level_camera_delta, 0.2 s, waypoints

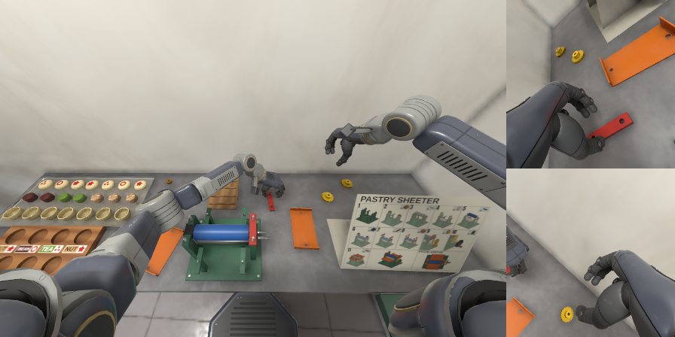R 268 387 399, 0 100 0, -18 0 98, 41, tips 15 19 125, 24 74 126, 6 75 126, -10 40 66, -21 39 59. L 84 647 419, 0 100 0, -100 0 -9, 38, tips 15 -20 125, 24 -73 125, 6 -73 126, -10 -40 66, -21 -39 59. Base. Head 0 48. Camera 1528, 0 75 67, 100 0 0

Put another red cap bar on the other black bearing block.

R500500500500500500501t500500500r500500500l500500500 L500512500500500500501t500500500i500500500m500500500r500500500l500500500 B500500500
